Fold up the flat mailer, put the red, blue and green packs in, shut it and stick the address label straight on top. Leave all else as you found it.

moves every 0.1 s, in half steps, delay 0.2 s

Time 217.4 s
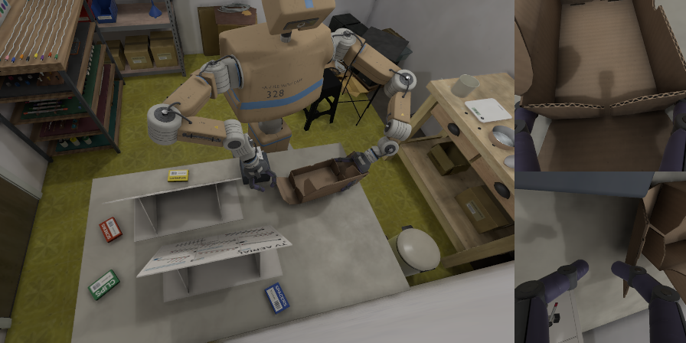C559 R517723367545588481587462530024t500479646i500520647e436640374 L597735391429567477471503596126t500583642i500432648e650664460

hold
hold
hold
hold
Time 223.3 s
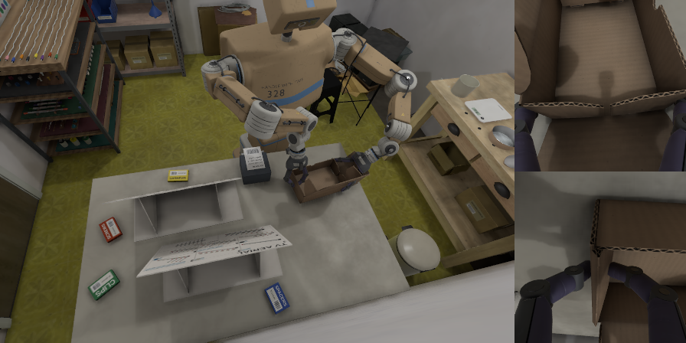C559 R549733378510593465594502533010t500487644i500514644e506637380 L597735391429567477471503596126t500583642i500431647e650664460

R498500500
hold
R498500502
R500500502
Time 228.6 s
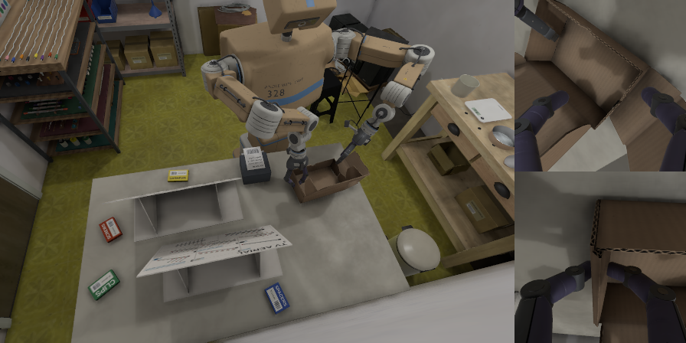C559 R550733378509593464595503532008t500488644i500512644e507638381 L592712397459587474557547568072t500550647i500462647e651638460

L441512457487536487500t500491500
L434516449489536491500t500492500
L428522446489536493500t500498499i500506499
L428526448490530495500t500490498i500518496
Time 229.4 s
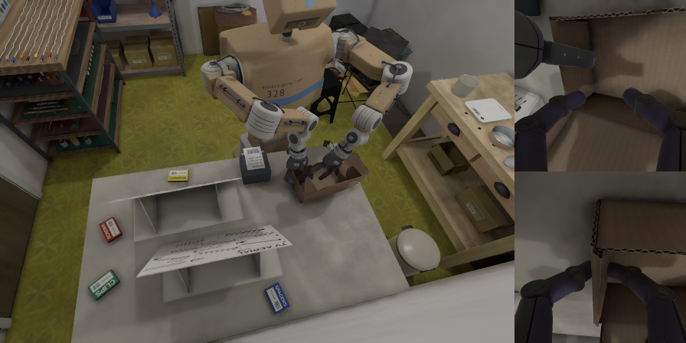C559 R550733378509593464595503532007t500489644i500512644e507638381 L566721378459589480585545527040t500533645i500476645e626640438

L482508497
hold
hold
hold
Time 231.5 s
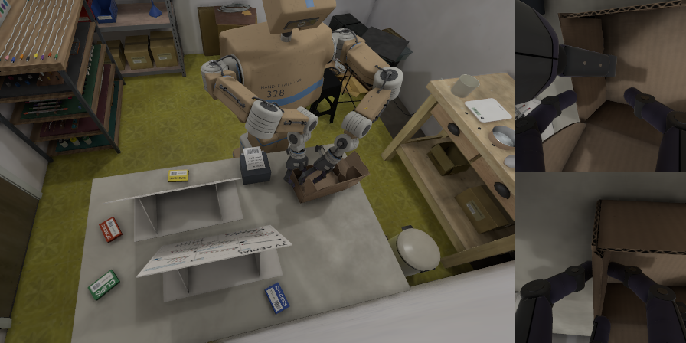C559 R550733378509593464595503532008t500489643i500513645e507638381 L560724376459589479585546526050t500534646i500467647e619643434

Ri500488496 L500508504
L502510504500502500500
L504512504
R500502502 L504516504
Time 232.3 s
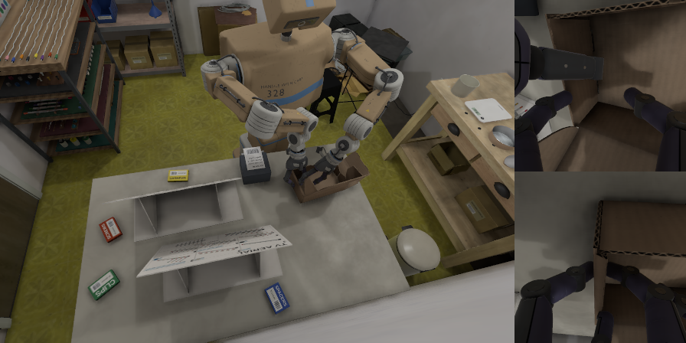C559 R549734378509593464595503532004t500490643i500511644e507638381 L562727376457588479585547525055t500534646i500462646e620646435

Li500511502
R504504502i500488496 L500518504i500513502
Li500515502
Li500517501
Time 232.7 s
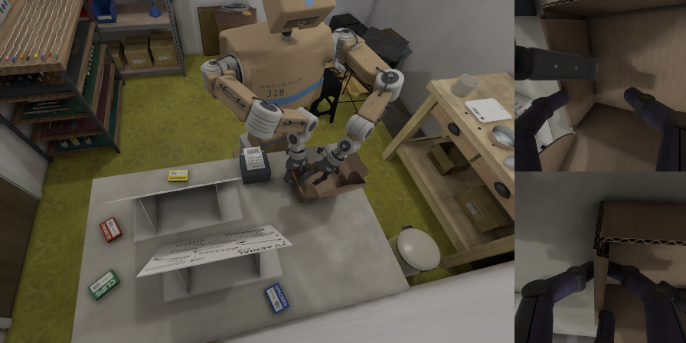C559 R549734378509593464595504532004t500490643i500511645e507638381 L562728377456587479584549524059t500534646i500458646e622647435

Li500519501
Li500520500
Li500521500
Li500522499
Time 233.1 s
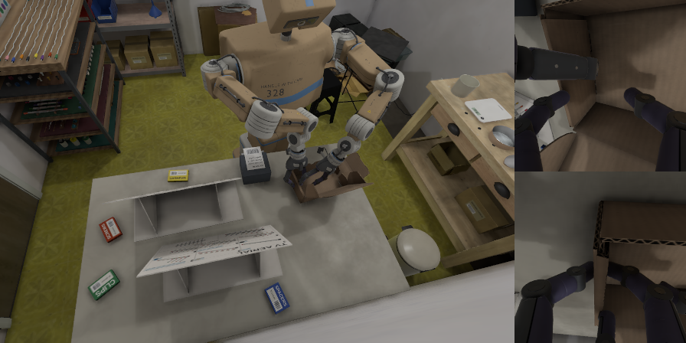C559 R549734378509593464595504532004t500490643i500511645e507638381 L562728377455587479584549524057t500534646i500460647e622647435

Li500523499
Li500524498
Li500525498
R502504502 L500522504i500526497
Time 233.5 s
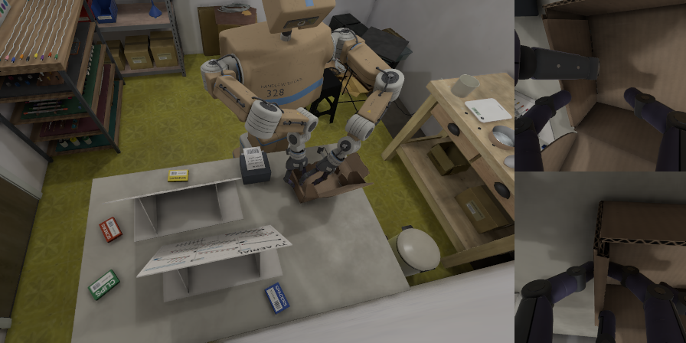C559 R549734378509593464595504532004t500490643i500511645e507638381 L562727377455587479584549524056t500534646i500461647e622647435

R502506502 L500526504i500526497
R502508502 L502530504i500527496
R502510502 L502536504i500528496
R502512502e508504505 L504538504i500529496
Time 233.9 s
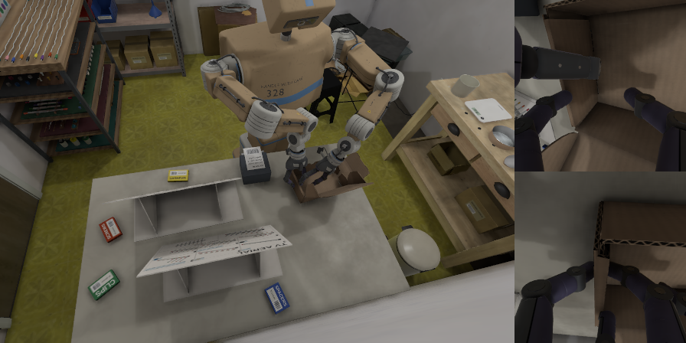C559 R549734378509593464595503532004t500491643i500511645e507639380 L562728377454586478583550524055t500534646i500462647e622647436

R502514502 L504538506i500530496
R502514502 Li500532496
Li500533495
R504508502t500512495i500487495 Li500535495
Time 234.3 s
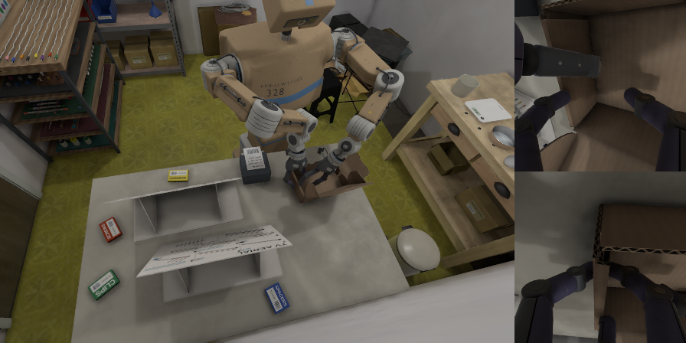C559 R549736378509593463595504532004t500491643i500511645e508639381 L562728377453585478583551523057t500534646i500460647e623648436

Li500536494
Li500537494
Li500538493
R502506502 Li500539493
Li500540492
hold
Rt500507497i500493498 L502538504i500540492
Rt500501500i500499500 L500540504i500540491
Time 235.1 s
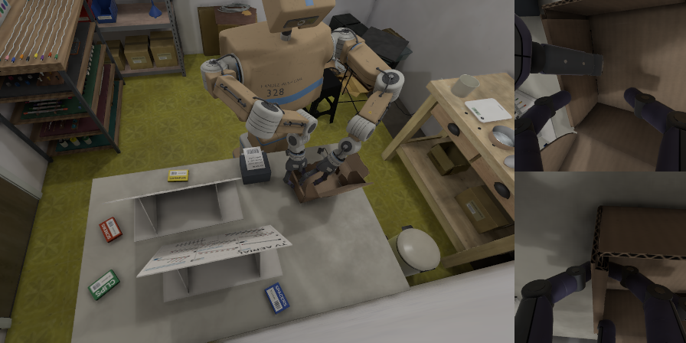C559 R549736378509593464595503532004t500490643i500510645e508639381 L562728377453585478582552523056t500534646i500461646e623648436

R502504502t500498500i500502500 L502542504
Rt500498500i500503500 L502544504i500540492
R500498500 Li500540492
R498496498
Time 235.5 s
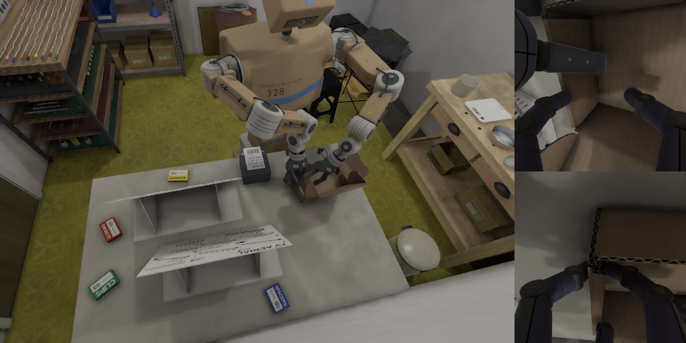C559 R550737379509593464595503532008t500487644i500511645e508640381 L562728376452585478582552523055t500534646i500462646e623649436

R498496498t500501499
hold
hold
Rt500502499
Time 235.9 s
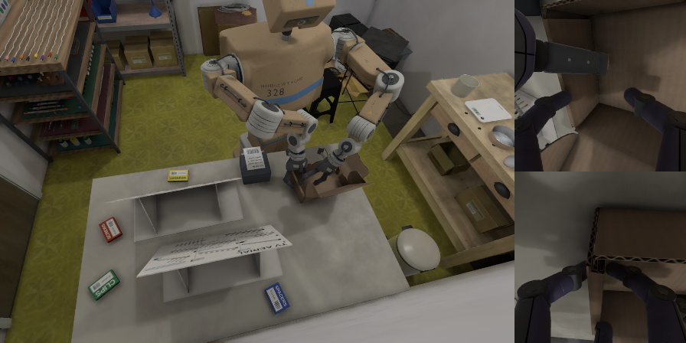C559 R550736379509593464595503532011t500486644i500513645e508640381 L562728376452585478582553523055t500534646i500462646e623649436

hold
hold
Rt500502499 Li500539492
R496500498
R496500496
Rt500502499
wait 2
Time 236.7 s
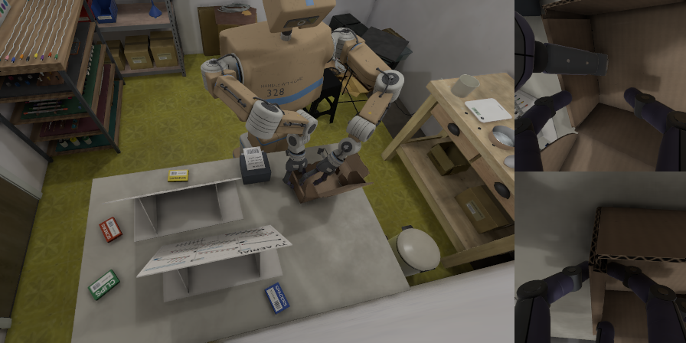C559 R549736378509593464595503532010t500487643i500513645e508640381 L562728376452585478582553523055t500534646i500462646e623649436

Rt500495501i500506500
Rt500491502i500508501 Li500539493
Rt500489503i500508501
Rt500494502i500505501
R496498500i500503501
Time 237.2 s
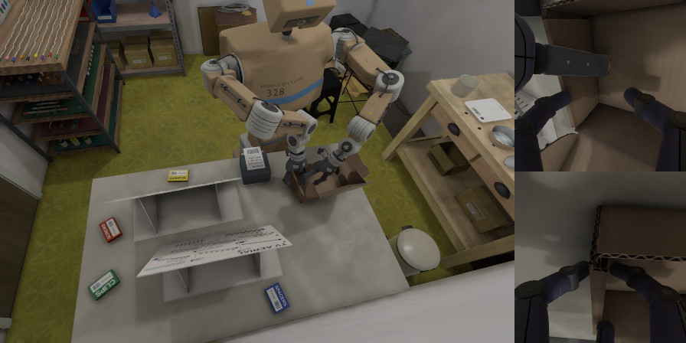C559 R550736378509593464595503532021t500481644i500519645e508640381 L562728376452585478582553523055t500534646i500462646e623649436

R496492504
R493484508t500500501
R493474515
R490464519e505462512
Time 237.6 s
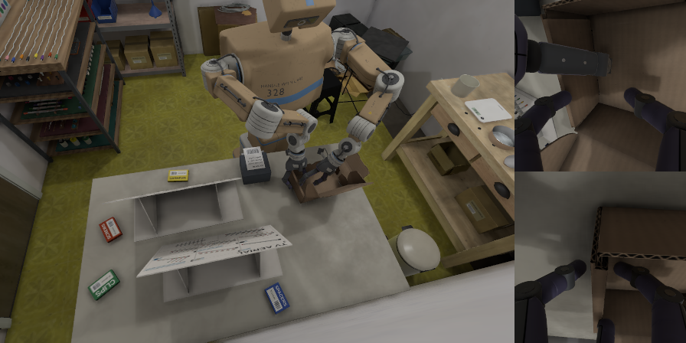C559 R549735379509593464595503532029t500477646i500522646e507638381 L562728376452585478582553523056t500534646i500461646e623649436

R488454519500500498500e501444516
R489448515502502496500e489448509
R489448511507506492500e472460496
R490454505511512487500e457470483
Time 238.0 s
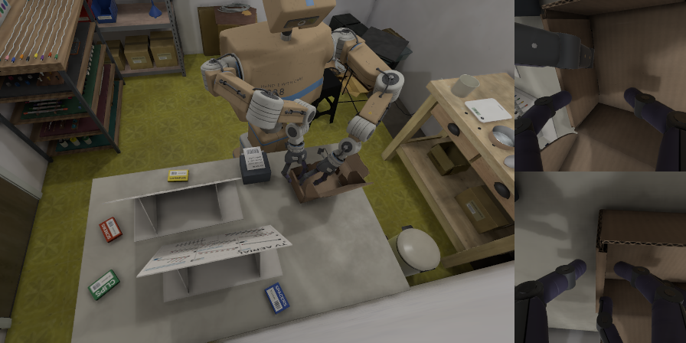C559 R548727383510593464595502532029t500477646i500522646e508631383 L562728376452585478582553523056t500534646i500461646e623649436

R486468497518520479500e440484471
R485482493524526476500
R485488491526530474500 Li500540492
R485492491526532474500e415528461
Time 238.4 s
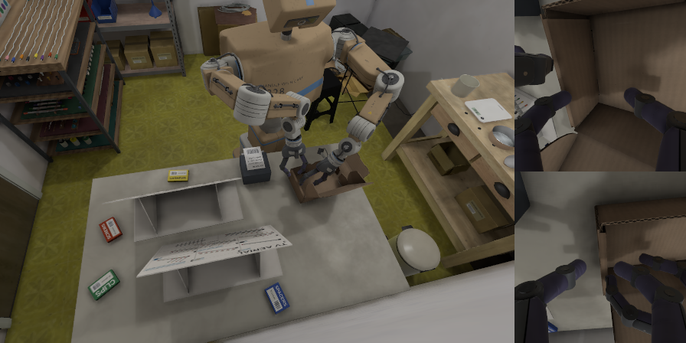C559 R545718384518594472597487520029t500477646i500522646e498624379 L562728376452585478582553523056t500534646i500461646e623649436

R483492491528532472500 L502542506
R483492489528532474500
R487496489528532476500
R491498491530534480500
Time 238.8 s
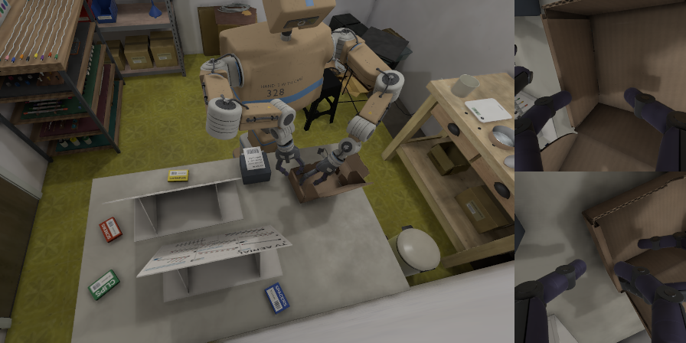C559 R543717382532594485594467492029t500477646i500522646e479629371 L562728376452585478582553523056t500534646i500462646e623649436

R495502490531534486500
R499504488535534491500
R501504486535534493500
R501506488535534493500
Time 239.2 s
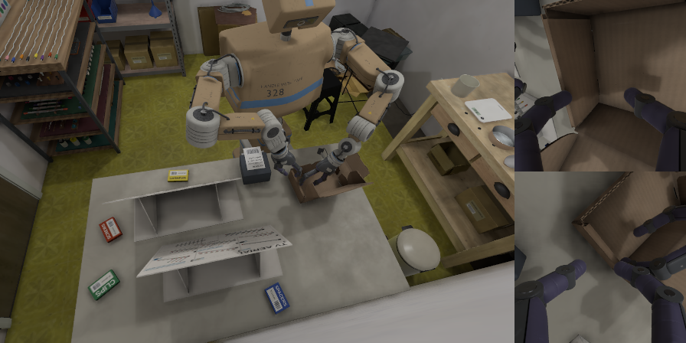C559 R542717380542591499581462456029t500477646i500522646e462637368 L562728376452585477582553523055t500534646i500462646e623649436

R499508488535534493500
R499506488535536493500
R501506490535534493500
R501506490535534493500
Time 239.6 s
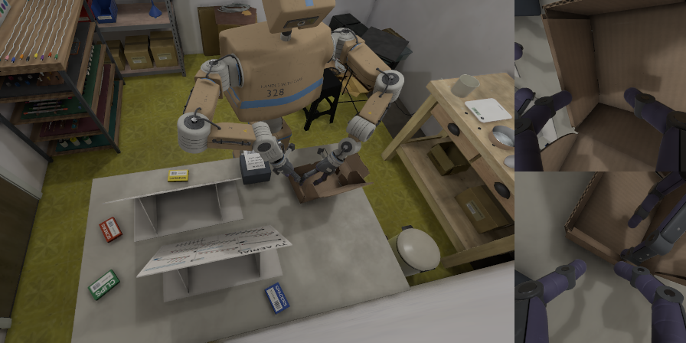C559 R542718378548587510564474428029t500477646i500522646e456643368 L562728376452585478582553523055t500534646i500462646e623649436

R499506488533534491500e470522504
R499506490529530492500
R498502494522522496500
R500502496514514497500 Li500539493
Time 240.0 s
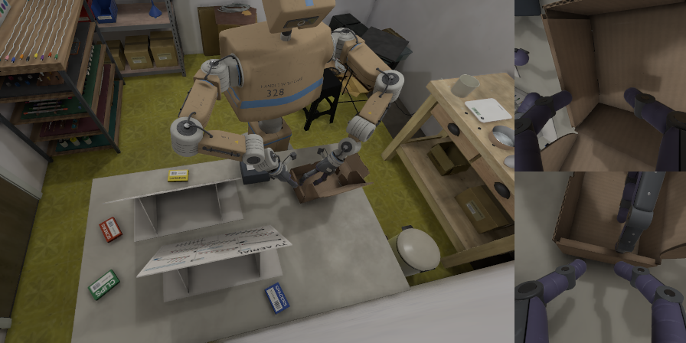C559 R542720376556581518542491410029t500477646i500522646e450648369 L562728376452585478582553523055t500534646i500462646e623649436

hold
hold
hold
hold
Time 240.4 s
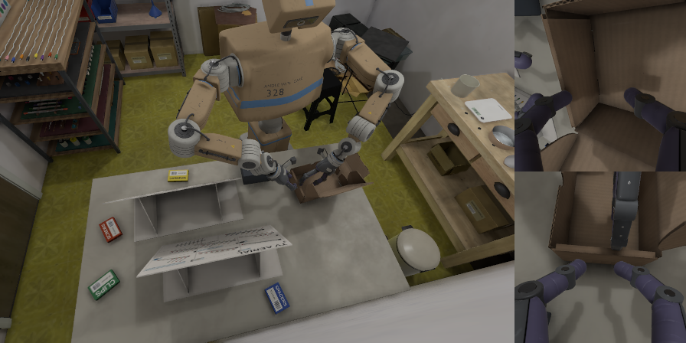C559 R543720375558579520536496407029t500477646i500522646e449650369 L562728376452585478582553523055t500534646i500462646e623649436

hold
R500498502
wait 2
Rt500499500
Rt500493502i500507502 Li500539493
Rt500469502i500530503
Rt500444495i500559495
Rt500439485i500565485
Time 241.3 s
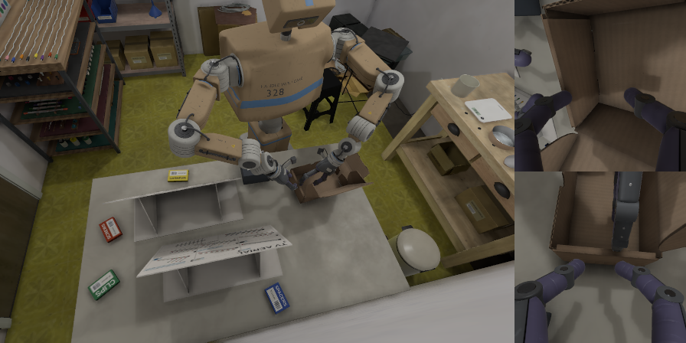C559 R543720375558579520537496407036t500473648i500526648e449650369 L562728376452585478582553523055t500534646i500462646e623649436

Rt500452479i500554478
Rt500473483
hold
hold
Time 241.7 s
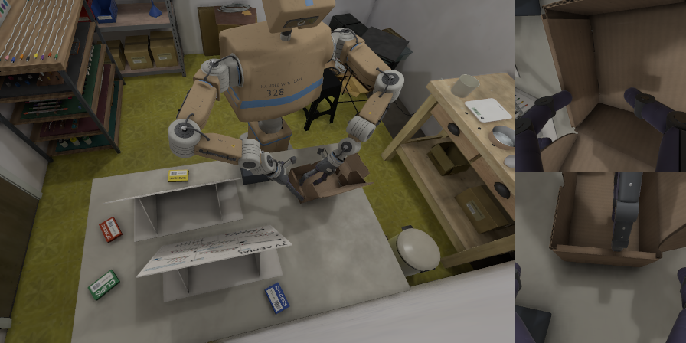C559 R543720375558579520537496407126t500407634i500594635e449650369 L562728376452585478582553523055t500534646i500462646e623649436

hold
Rt500499498
Rt500502501i500497502
R502504500t500510508i500494504
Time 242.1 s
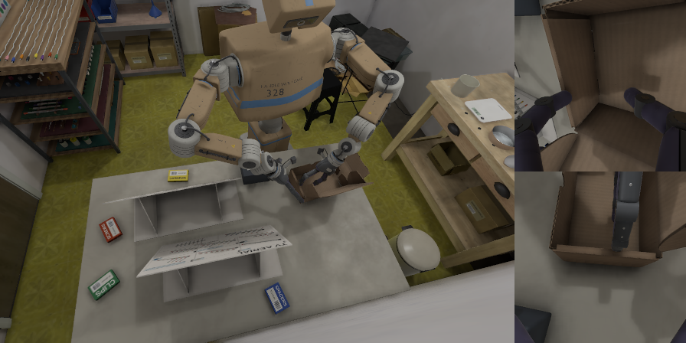C559 R543720375558579520537496407126t500399627i500602629e449650369 L562728376452585478582553523055t500534646i500462646e623649436

R508514501502500498500t500507506
R516526501t500506505i500494503
R522538502500500498500t500503502i500495503
R526546502500500496500t500501501i500499501
R528544504502500494500t500506504i500494504
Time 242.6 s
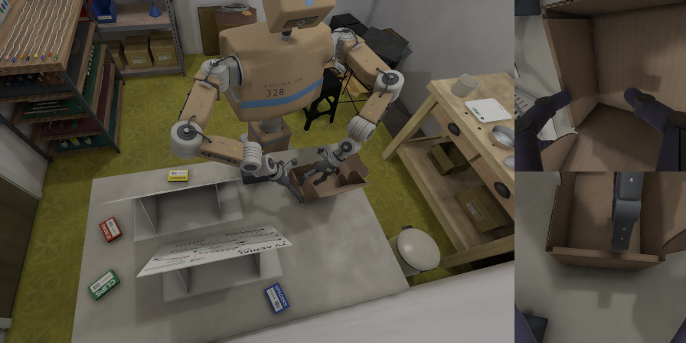C559 R546724376559578521537497407126t500407633i500595633e453654368 L562728376452585477582553523055t500534646i500462646e623649436

R524534506502500494500t500501501i500499501 Li500539493
R515524507t500505502i500492504
R508512505t500498499i500500499
R502502500500502498500t500498499
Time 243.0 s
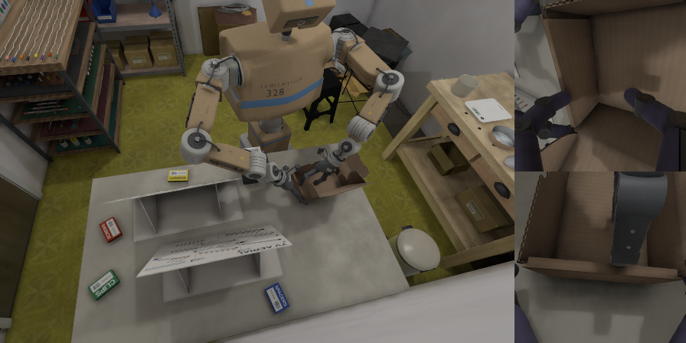C559 R551733376561576522537497407126t500411636i500591636e456659368 L562728376452585478582553523056t500534646i500462646e623649436

hold
hold
Rt500506504i500497503
hold
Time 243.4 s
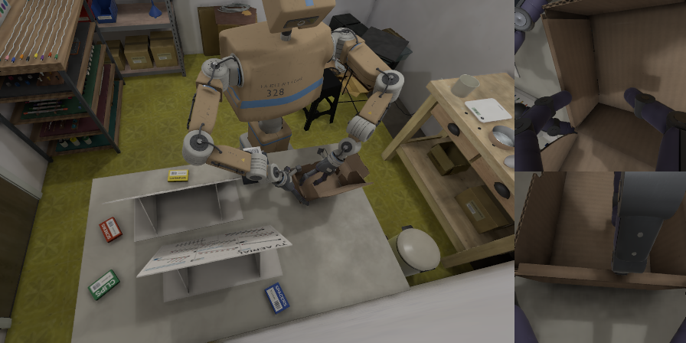C559 R552734377562575522536497407126t500409635i500590635e457661368 L562728376452585478582553523056t500534646i500462646e623649436

hold
Rt500504503i500495504
Rt500503502i500499500
Rt500504503
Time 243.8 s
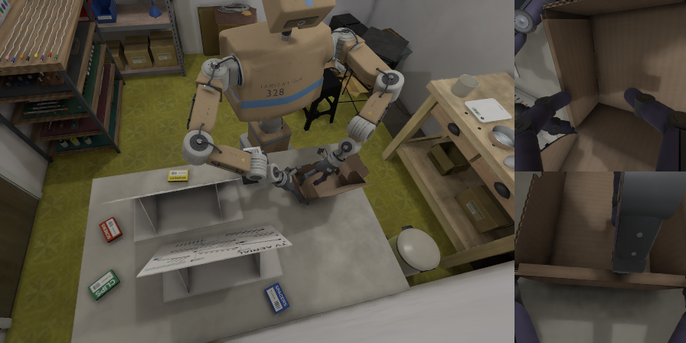C559 R552734377562575522536497407126t500414639i500589637e457661368 L562728376452585478582553523056t500534646i500462646e623649436

Rt500504502i500501499
Rt500503502
Rt500503502
hold
Rt500499499i500497501
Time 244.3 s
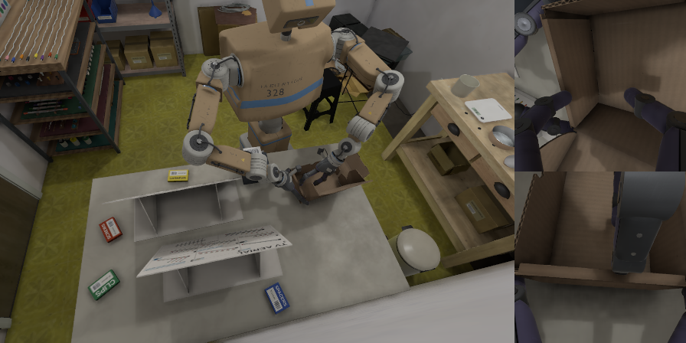C559 R552734377562575522536497407126t500420643i500588638e457661368 L562728376452585478582552523055t500534646i500462646e623649436

Rt500503501i500491505
Ri500492504
hold
Rt500503501
Rt500504502i500495503
Rt500505502i500493503
Rt500506502i500492504
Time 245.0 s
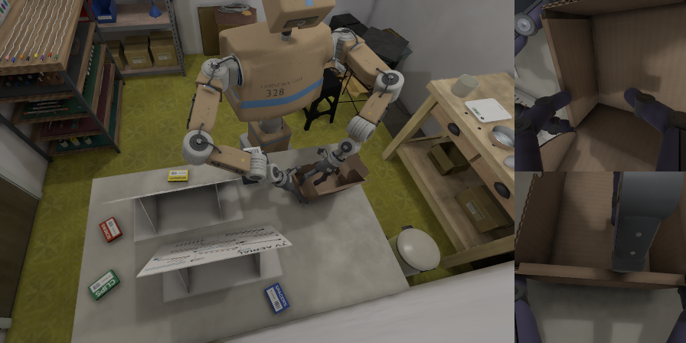C559 R552734377562575521536497407126t500422643i500583640e457661368 L562728376452585478582552523055t500534646i500462646e623649436

Rt500507503i500490505
Rt500508503i500489505
Rt500508503i500488505 L502544506
R500500502t500510504i500486506 L502546506
R498498504498498500500t500510504i500487505 L494512500i500492502
R498498506t500517505i500478508 Li500475506
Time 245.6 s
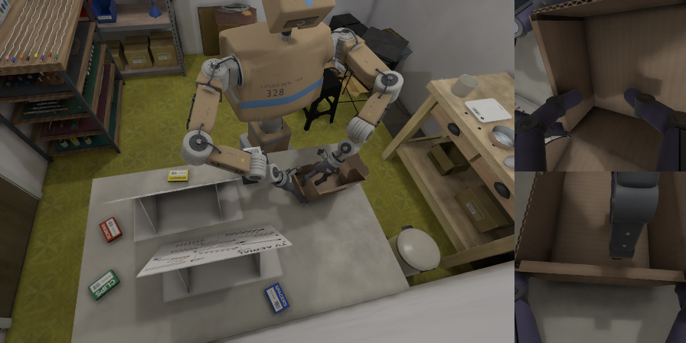C559 R552734376562575522536497407126t500425644i500579642e457661368 L562734376456587480584549525025t500533646i500492642e620651435

Rt500522505i500476509 Li500472506
Rt500522504i500474509 Lt500503501
Rt500521504i500471509 Lt500504501i500488501
Rt500521504i500469509 Lt500505501i500488501
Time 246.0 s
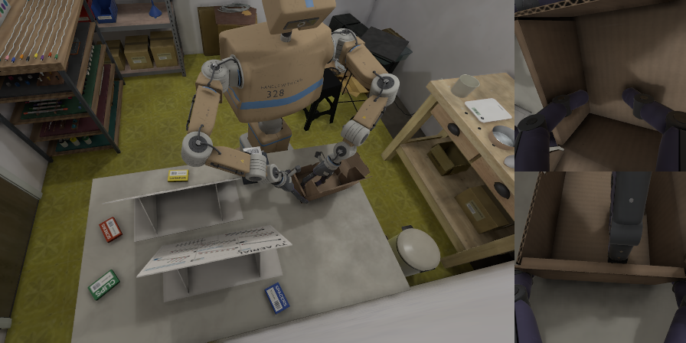C559 R552734376562575522536497407126t500428646i500578643e456661368 L562735376459589480585545525037t500531645i500478646e619650434

Rt500522504i500467509 Lt500506501i500486500
Lt500507501i500485500
Rt500524505i500465509 Lt500508501i500484500
Rt500525505i500463509 Lt500508501i500483501
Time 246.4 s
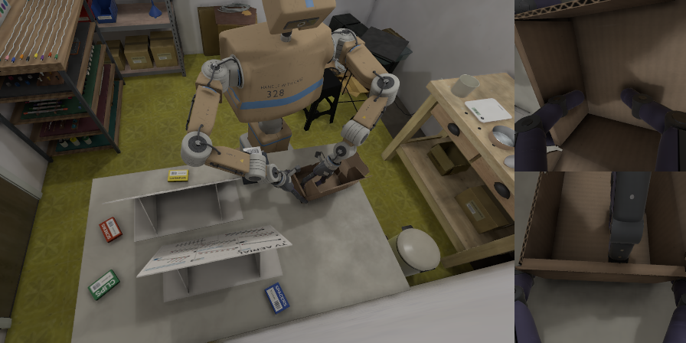C559 R551734376562575522536497407126t500429646i500578643e456661368 L563735376459589480586545526040t500530645i500474646e619650434

Rt500526505i500462509 L498498504t500495501i500498501
Rt500528505i500460509 L500494504500498500500t500499500i500500501
L506488506t500489498i500517496
Rt500530505i500458509 L517474511500496500500t500478493i500532488
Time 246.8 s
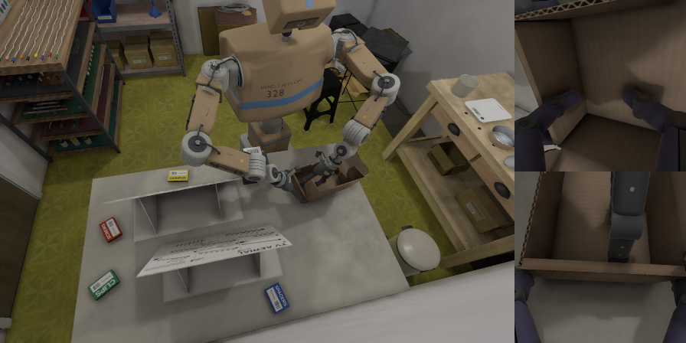C559 R551734376562575522536497407126t500429646i500578644e456661368 L563734377459589480585545526040t500529646i500472646e620650434

L529460514t500473489i500538482
L535446515500496500500t500478491i500529486
L539440519498496500500t500510506i500482509
L548442528492496495500e548456534
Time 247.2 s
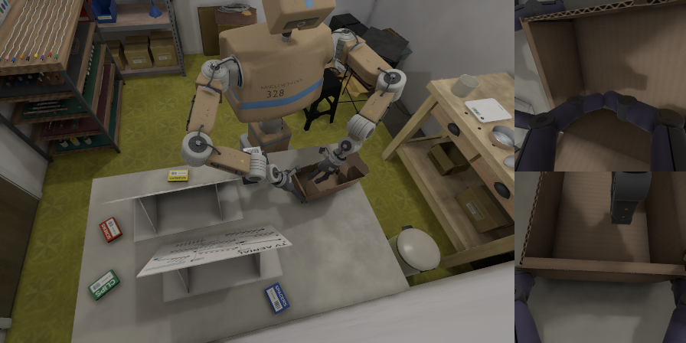C559 R552734377562575522537497407126t500430646i500577644e456661368 L567729378460589479585545528000t500510640i500499637e624647436

L559450537487492491500e557458545
L572460548481486486500e570470560
L584470555477484484500e571474570
Ri500460509 L586476557475484484500
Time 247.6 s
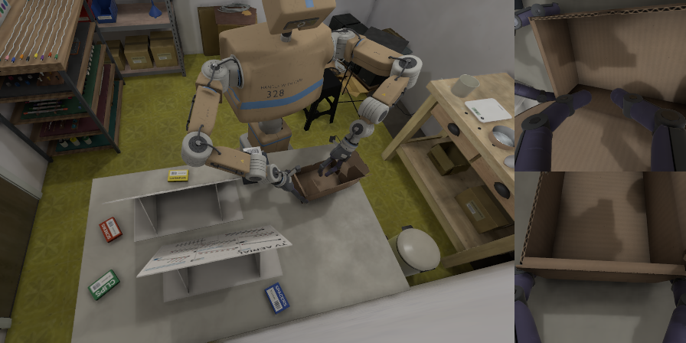C559 R552734377562575522537497407126t500430646i500577644e456661368 L579717384466589469585543529021t500520646i500482646e635638444

L588478555477486484500
L590484549487490487500
L593490543493494491500
L597494542498498494500e543506586
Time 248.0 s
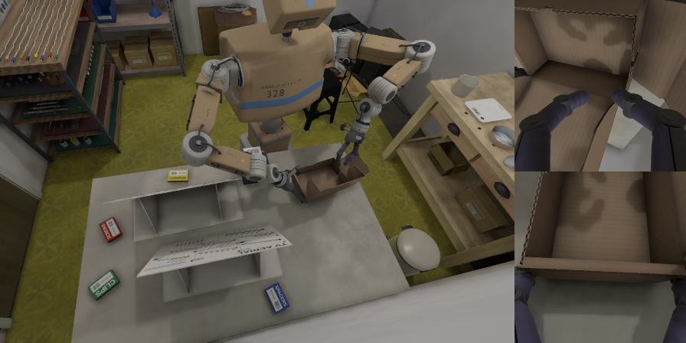C559 R552734377562575522537497407126t500430646i500578644e456661368 L599712395480585451587539532024t500520646i500480646e650634461

L597500540e535508585
L591512537
L578528532500500500500
L556552522498500502500
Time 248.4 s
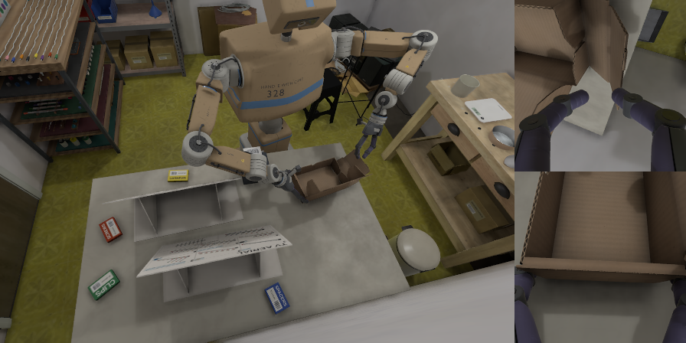C559 R552734377562575522537497407126t500430646i500578644e457661368 L623712405484585449587536533024t500520646i500480646e662637485

L531564512498500504500
L511556507498500504500
L500536504
L498516502
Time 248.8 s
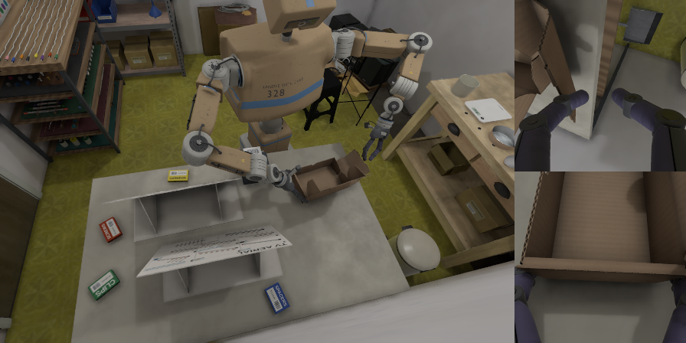C559 R552734377562575522537497407126t500430646i500578644e457661368 L631723408482584448587538532024t500520646i500480646e664644491

Rt500531504i500461509 L498502500500498500500
hold
hold
hold
